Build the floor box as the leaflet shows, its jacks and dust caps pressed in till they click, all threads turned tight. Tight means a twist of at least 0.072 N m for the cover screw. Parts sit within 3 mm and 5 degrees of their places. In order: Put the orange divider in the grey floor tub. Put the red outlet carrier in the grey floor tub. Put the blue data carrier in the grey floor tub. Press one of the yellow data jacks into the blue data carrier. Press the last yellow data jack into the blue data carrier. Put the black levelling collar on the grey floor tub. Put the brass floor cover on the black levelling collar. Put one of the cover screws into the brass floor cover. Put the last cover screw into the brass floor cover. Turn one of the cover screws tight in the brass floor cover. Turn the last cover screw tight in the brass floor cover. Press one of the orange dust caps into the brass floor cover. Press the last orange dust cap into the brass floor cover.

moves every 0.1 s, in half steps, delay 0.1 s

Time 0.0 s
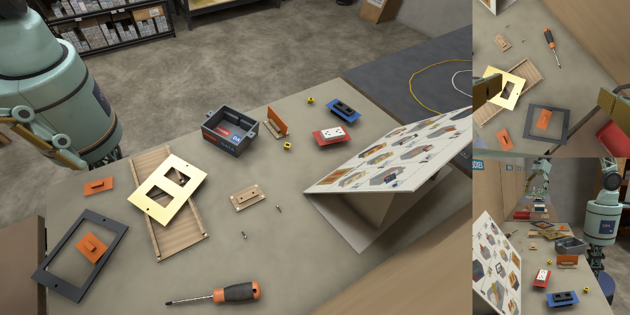C556 R434570271543590488468503405176e375394338

hold
R500504500
R500518500e500518500
R500534500e499536502
R500548500e501546498
R500554500e504548490
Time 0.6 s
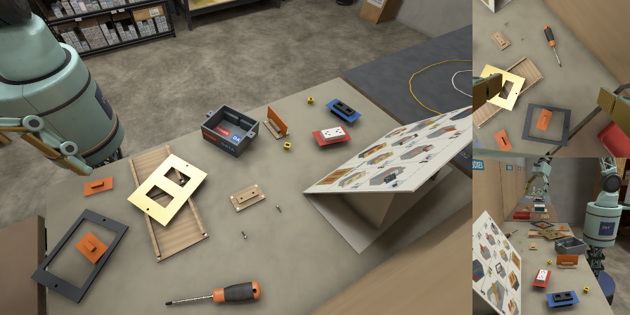C556 R434575271543590489468503405176e375398338

R500550500e502546492
R500542500e500542500
R500538500e500540504
R500536500e499540506
R500526500e494534513
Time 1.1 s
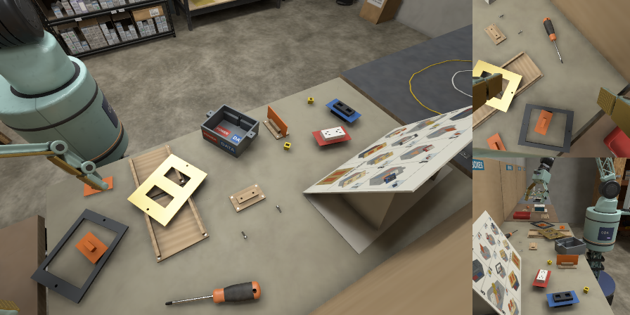C556 R434588270543590489468503405176e375410337

hold
hold
hold
hold
hold
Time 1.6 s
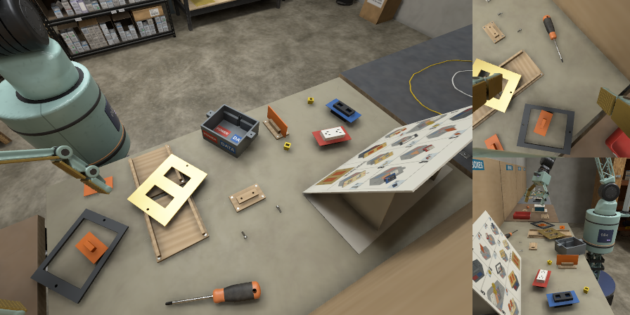C556 R434590270543590488468503405176e375414339

R500486500
R502466501
R503434507497492501500
R510416513495480504500
R528426531487456510500
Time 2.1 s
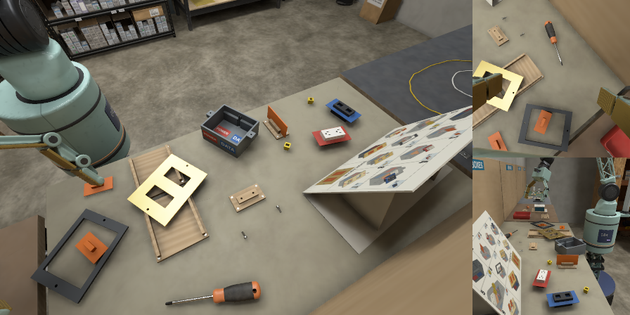C556 R434580271543590489472502404176e372411345

R550452540478432517500
R575476534475418518500
R594488523475416518460
R610496511474418515460
R621500509476418513460
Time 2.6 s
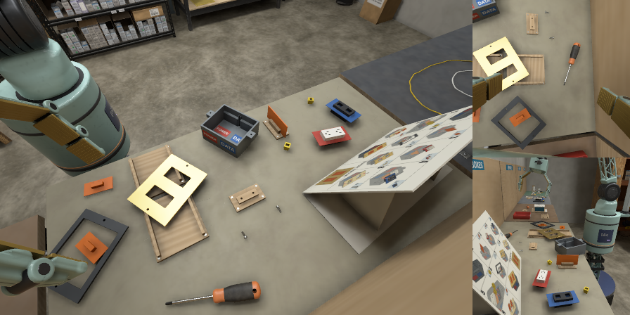C556 R452570279533594495538482409176e377409356

R623500505475418510460
R627502503473418509460
R628500506471418508460
R627502508471418508460
R625502511471420508460
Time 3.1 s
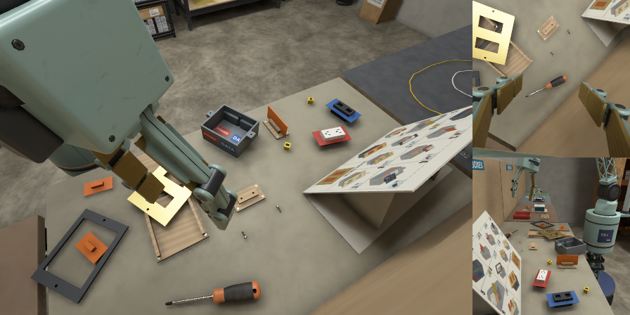C556 R485570280523597493592476468107e397415351

R621500513470418510460
R615502519469418512460
R607504524470420514460
R595502533469420516466
R582500539468420518500
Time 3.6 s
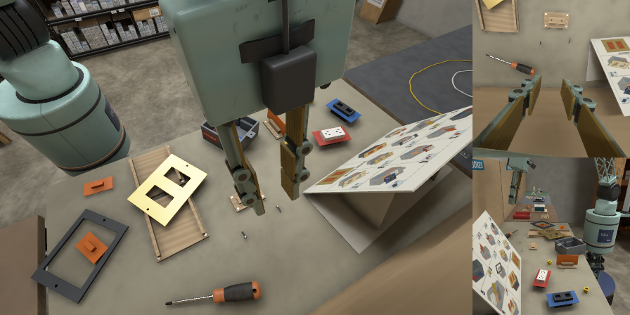C556 R516570285517597483589493545035e418422353

R567500548470420519500
R555500555472420523500
R538502564472422527500
R524502571471422529500
R510502579472422530500
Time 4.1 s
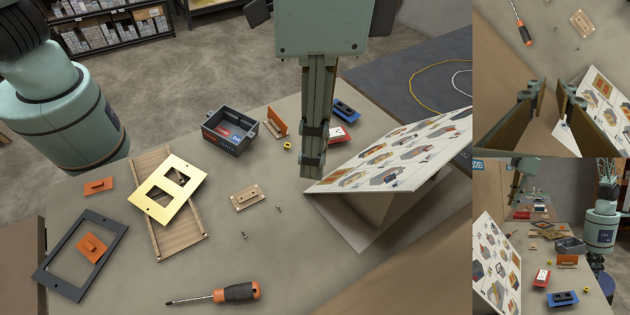C556 R531570299512594468532527591023e429425363

R498500583473422533500
R487500590474424535500
R477498594474426538500
R469498596476426539500
R464500597476426539500
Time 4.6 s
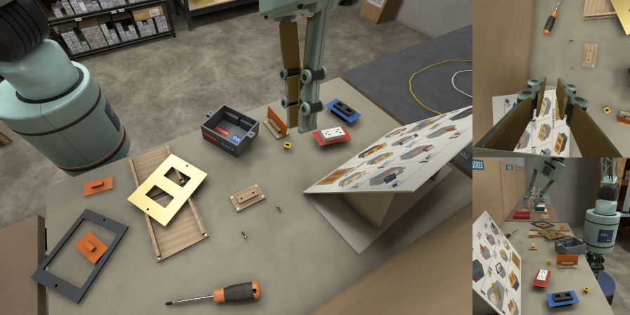C556 R528570322512587452455547576023e429422380

R459502601475428541500
R458504603475428541500
R460508602475428541500
R458512603473428540500
R465524603473430540500
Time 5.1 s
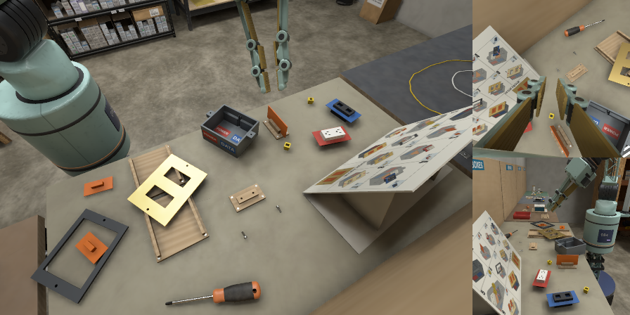C556 R518571350519578441406533513023e423418397

R477534599475436536500
R501546583478446531500
R523558566483458525500
R535570550490472517500
R535576543494484510500
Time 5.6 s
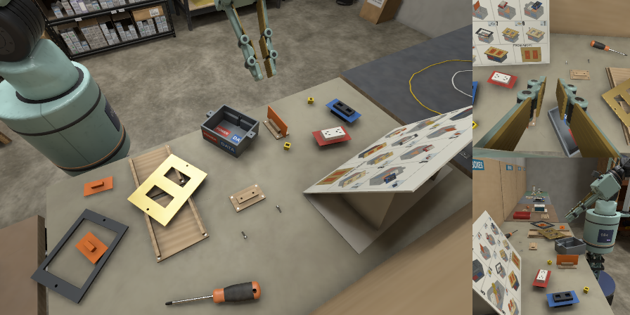C556 R518582373531571436409502459023e428421413

R532580536
R529584532502498501500
R525584532
R523578531504498498500
R519560523
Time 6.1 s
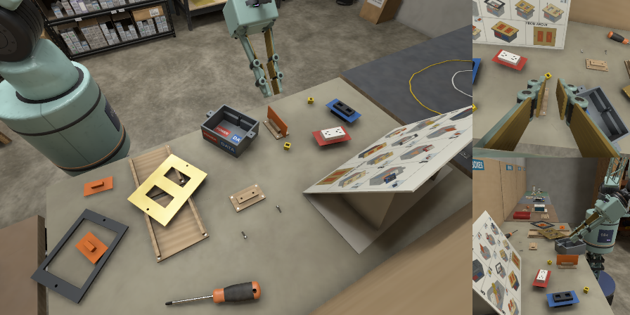C556 R525604382531570436411498455023e449436423

R512538515
R505518508504500498500
R502506501
hold
hold
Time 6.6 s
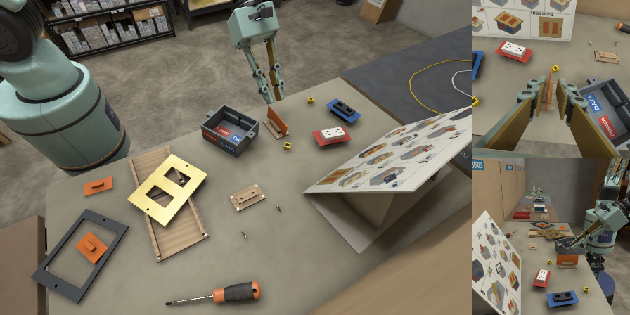C556 R528611385532570437411500455023e456443427

R506508490
R511516479500498500500
R518528467
R519534465
R514538473
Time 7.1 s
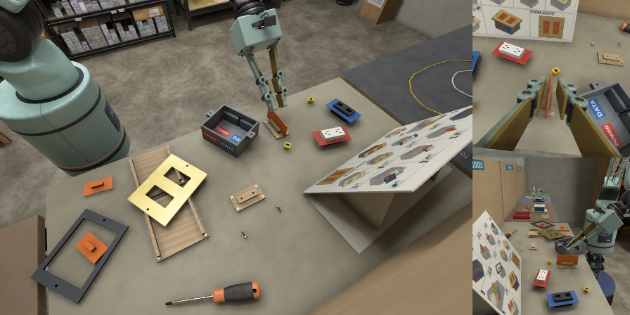C556 R530615380532571437411500454023e460445424

R507534485500498500500
R502526497
R501522498
R500512500
R500504500
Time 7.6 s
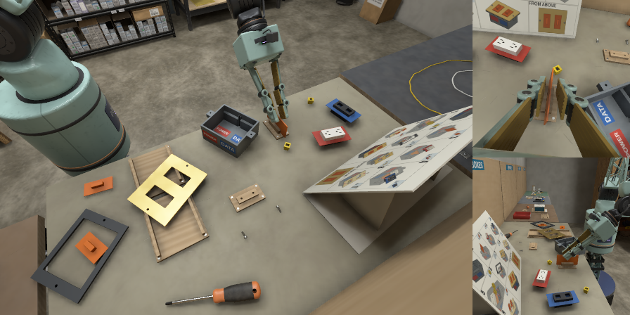C556 R532623377533571437412500453023e466451422

hold
R499500502500500500477
R500500500
hold
hold
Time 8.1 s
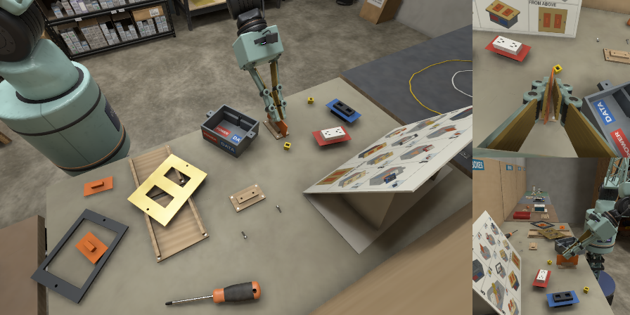C556 R532623377533571437412500453003e467452422

hold
hold
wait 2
R497486498
R497468498
R497444498
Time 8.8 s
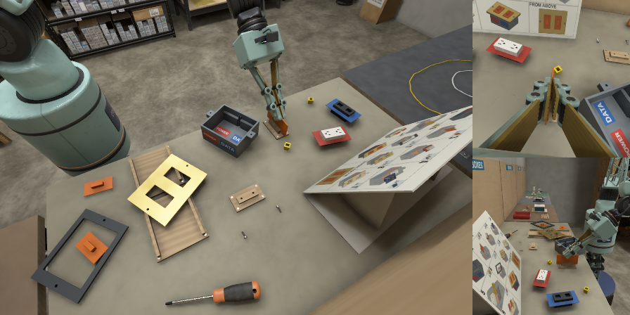C556 R532621377533571437411500454002e466451422

R497428498503502499500
R490422496509522494500
R484428495516544486500
R478452494523562481500
R475474491527572479500
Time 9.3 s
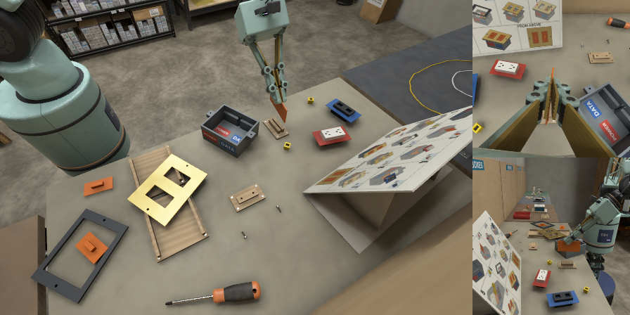C556 R530603376525574438404510473002e453438418

R487490490528578477500
R502494489528580477500
R522496488531578477500
R536498484532576475500
R543500484532576475500
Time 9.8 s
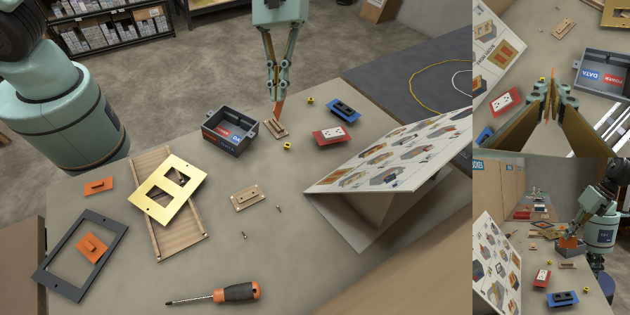C556 R530600373502586450416528546002e452436410

R539502486531578477500
R532502487531578479500
R523502486532578482500
R508500486534578486500
R495500490537580490500
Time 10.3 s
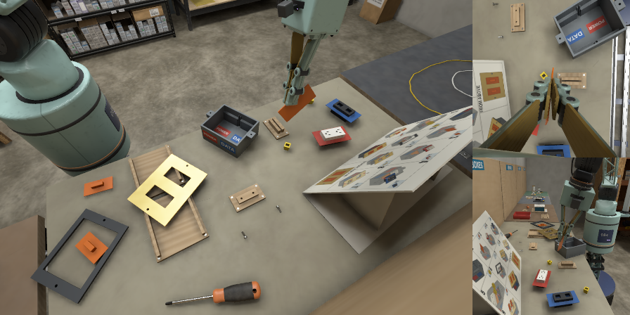C556 R538600370491597478475519595002e456440394

R478500494536580494500
R463502496538580500500
R447500498537578504500
R436500498537580509500
R425500501539580512500
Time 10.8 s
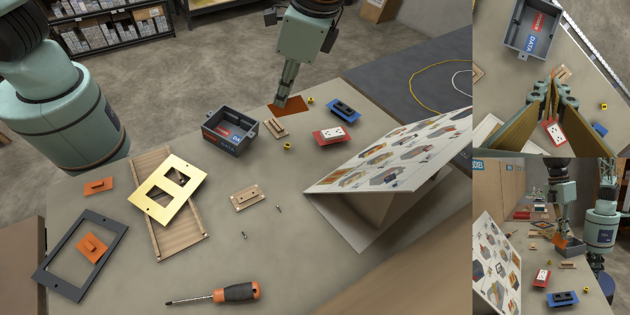C556 R529600368492598516546489588002e452438376

R417502501539578517500
R413500500540576520500
R415500501537576523500
R420502500536576525500
R426502502538574526500
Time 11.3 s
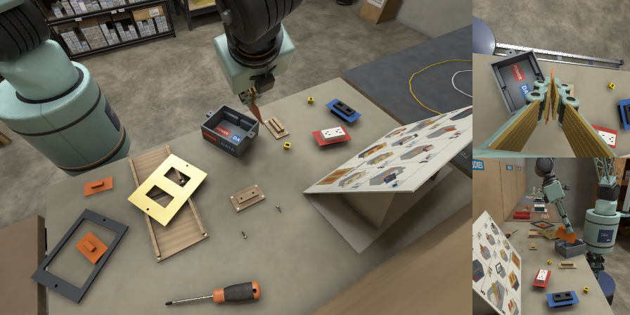C556 R507600369504586550594480529002e440433359

R445504497536572525500
R464506494535568524500
R475516494526552518500
R480524495518534513500
R488528497507516507500
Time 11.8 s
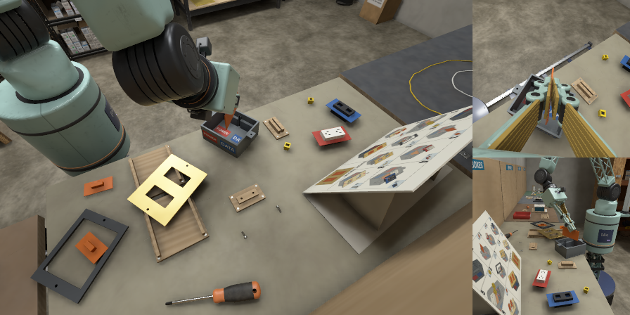C556 R495603368524572565595498468002e433435342

R494526499
R499518502
hold
hold
hold
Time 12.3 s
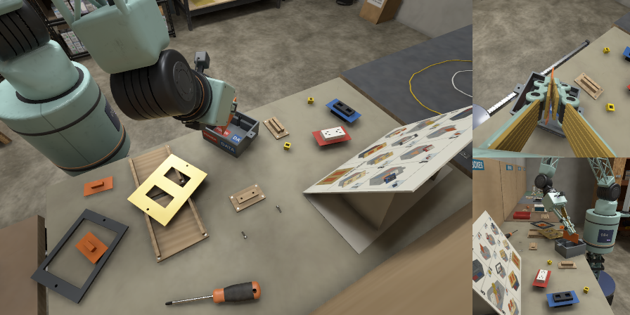C556 R494607368525571566593500464002e436438338

hold
R500504500500502500500
R500508500
R499510502
R499510502
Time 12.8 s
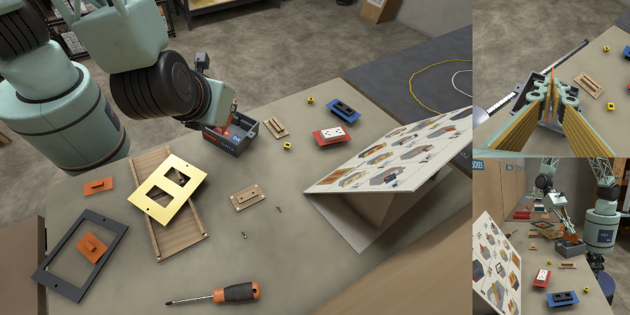C556 R494608368526571566593500463002e436439338

R500508500
R500506500500502500500
R500506500500514500500
R499506502500526500500
R497506501501532498500
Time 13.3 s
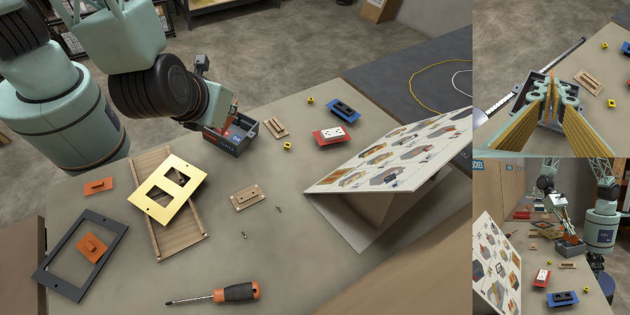C556 R495610368530571563590500457002e436439338

R497506501501532498500
R497510501502522501500
R499512502502508501500
R500514500
R500500500500500500500
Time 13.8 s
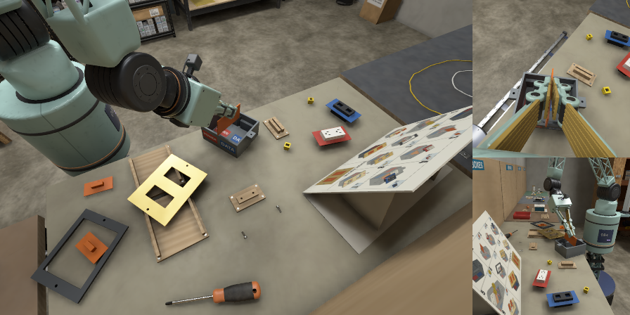C556 R494611368541571557581500441002e434437338

hold
hold
hold
hold
hold
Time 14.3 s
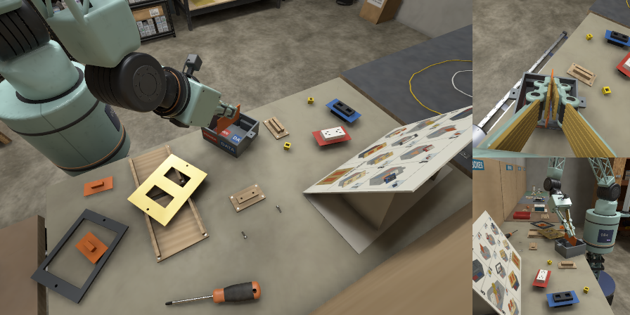C556 R494611368542571556581500441002e434437338

R500486500502498501500
R500476500502494501500
R500478500500480500500
R503490499500468500500
R501498498502468501500
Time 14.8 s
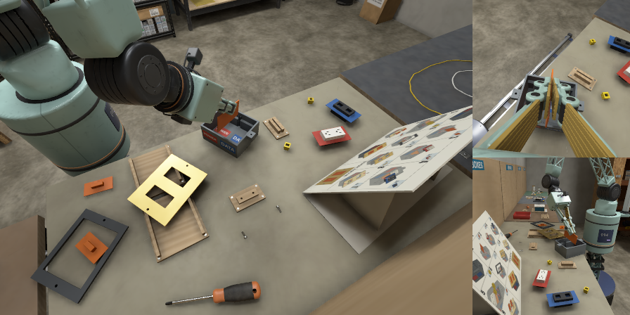C556 R494607368536571560586500449002e432435340

R501500498503476499500
R498500499501486498500
hold
hold
hold
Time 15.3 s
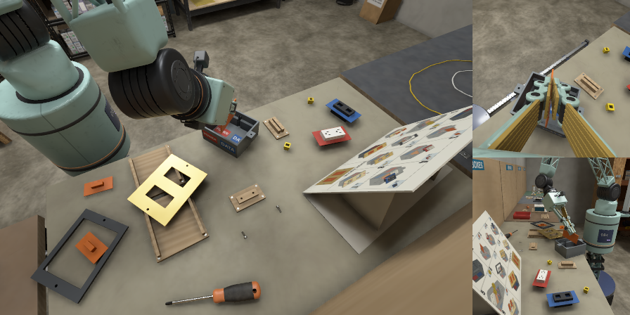C556 R494607368526571566593500463002e435438338

R503504502507502497500
R502510504516502493500
R502512504521500492500
R501510503521500492500
R502506501
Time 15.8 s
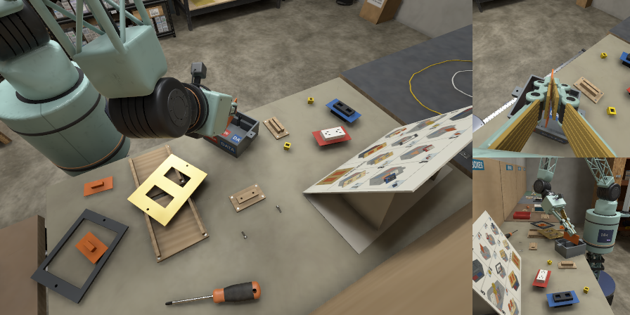C556 R495609368529563572593500463002e438443332

hold
R499500502500500500500
R500500500
hold
R500504500
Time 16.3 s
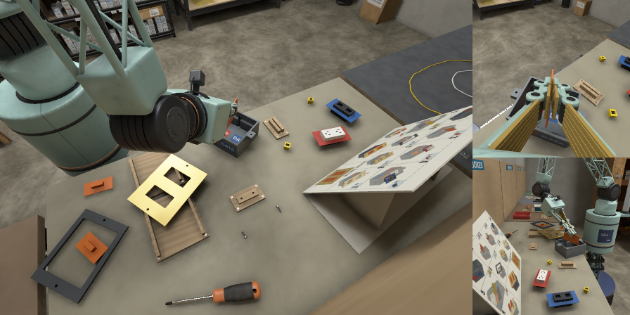C556 R495609369530559575593500462002e440447328

R500510500501498503500
R500512500
R500510500
R500508500
R500506500498502499500
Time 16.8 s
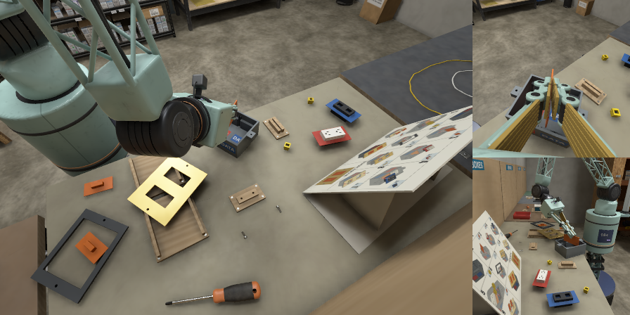C556 R495612369529559575593501463002e442449327

R500504500498512499500
R499502502500526500500
R499502502500534500500
R500504500500532500500
R500508500499520502500
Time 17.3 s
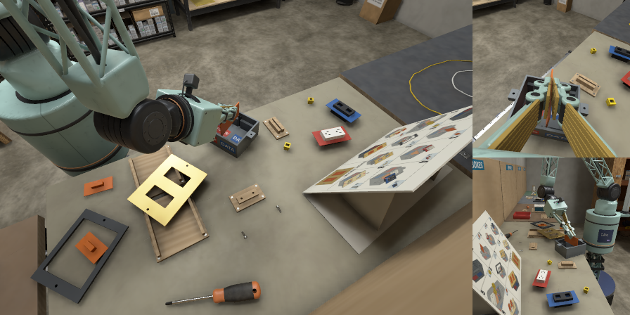C556 R494612369543559568585500447002e440447326

R503514499
R503502499500500500500
R503500499498502499500
hold
hold
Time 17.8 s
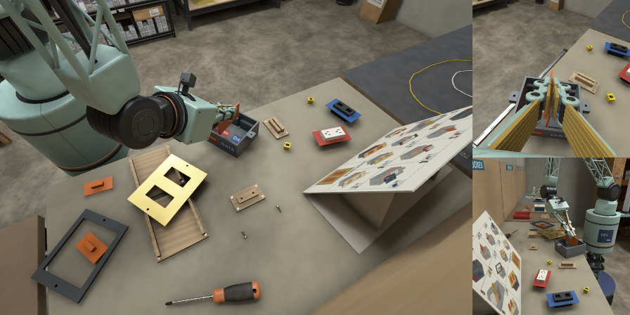C556 R494613369545560566582501443002e439447327

R504500498
hold
R506498499
R506490499498502499500
R507480497498498499500
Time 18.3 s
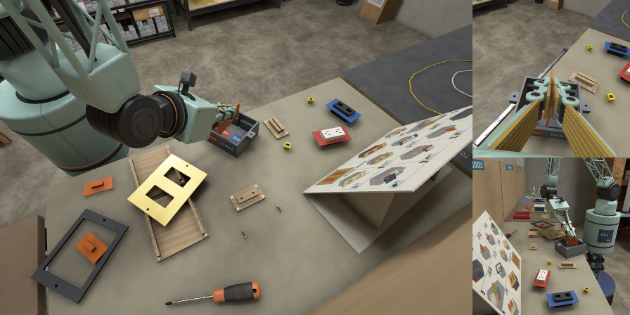C556 R494612369545560567582502443002e439446327

R504480498499484497500
R500490500501470498500
R500500500502468501500
R500502500502474501500
R500500500500486500500
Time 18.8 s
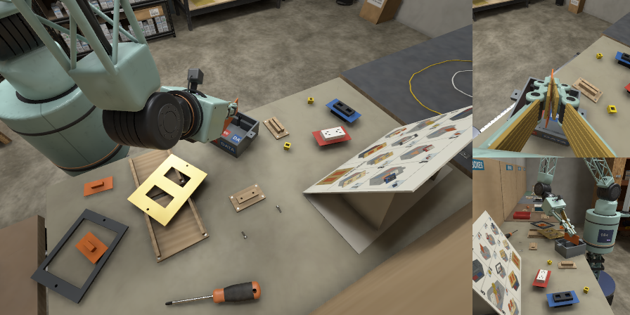C556 R495609369532560574591501459002e439446329

R500500500
hold
hold
hold
R502504501501500498500
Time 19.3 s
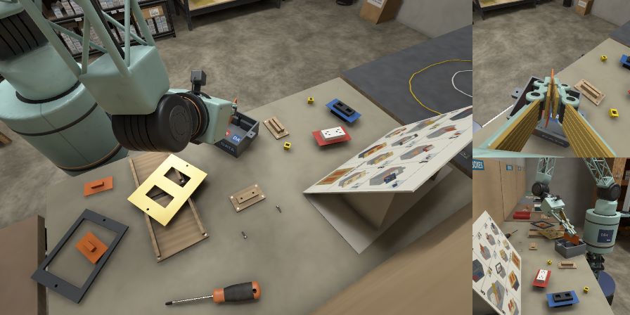C556 R495609369529560575593501463002e440447329

R502508501
R502510501501502498500
R499508502
R499508502
R500508500
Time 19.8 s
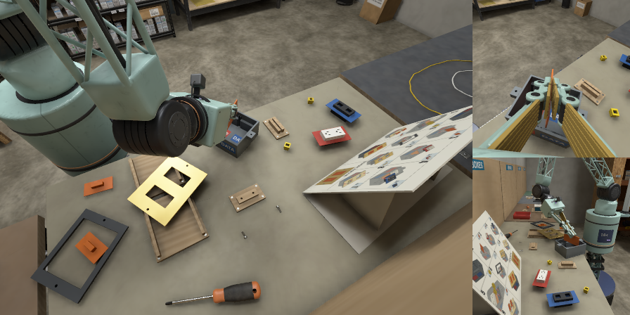C556 R495611369530559575593500462002e442449327

R500506500500512500500
R502504501500526500500
R499502502500532500500
R502502501500532500500
R502506501499520502500
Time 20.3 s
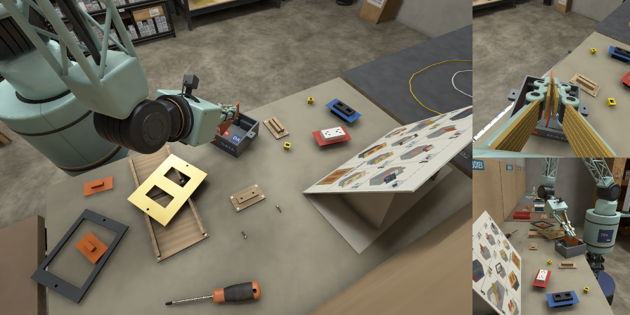C556 R494613369543559568585500447002e440448326

R502500501500496500500
R504500498
hold
hold
hold
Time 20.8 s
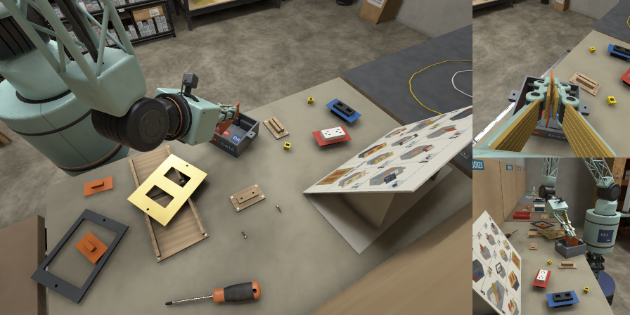C556 R494613369543559568584501447002e439447327

hold
R501492498502500497500
R499486497503502495500
R498488499503502495500
hold
